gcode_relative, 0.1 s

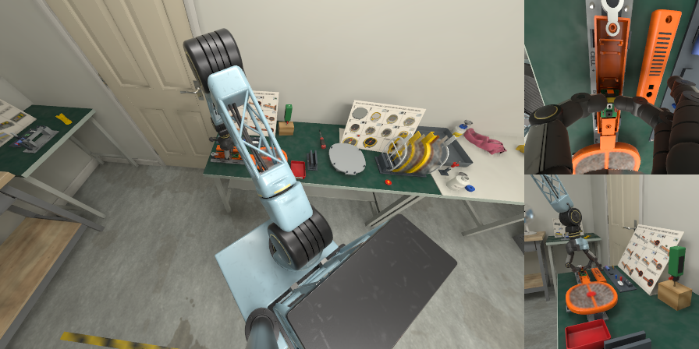R 740 -87 60, 8 -9 -99, 76 -64 12, 9, tips 0 -19 158, 30 95 176, 0 13 160, -30 95 176. Camera 0 164 912, 47 -32 -82, -55 -83 0

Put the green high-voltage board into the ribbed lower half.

G91 G1 X-0.2 Y-0.4 Z-3.1 A0.2 B-0.1 C0.2 S0.0
